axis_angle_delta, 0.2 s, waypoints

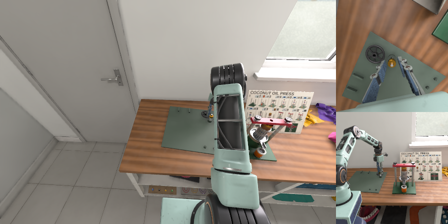R 643 -138 75, 0 0 -100, -77 -64 0, 41. Base. Camera 1 139 737, 70 4 -71, 6 -100 0

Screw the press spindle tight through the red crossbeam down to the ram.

position: -0.1 0.0 0.0; rotation: -0.11 0.99 0.02 0.4; gripper: 1.7
base: 0.0 0.0 0.0
